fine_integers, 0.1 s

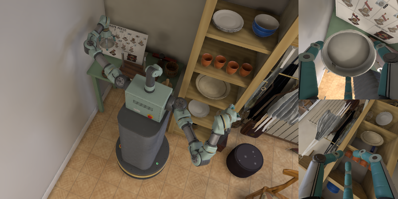R 86 -539 511, 78 -27 -56, 26 96 -11, 30, tips 0 -23 147, 20 11 147, -20 11 147. L 441 602 261, 0 0 -100, 87 -49 0, 132, tips 0 75 147, 64 -36 148, -64 -36 148. Base. Camera -810 -315 1713, 51 19 -84, 43 -90 6
8642,-53884,51100,2178,21638,-2705,3008,0,-2336,14678,1984,1136,14675,-1987,1138,14674,44131,60172,26129,-27087,-15888,-93,13159,0,7467,14735,6382,-3633,14754,-6367,-3628,14756,0,0,0

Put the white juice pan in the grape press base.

8650,-53896,51111,2187,21637,-2679,3022,0,-2321,14675,1978,1193,14701,-1979,1194,14700,44247,53586,31582,-26191,-17190,36,11672,0,6139,14970,4520,-2620,15066,-4512,-2612,15069,-2,0,0
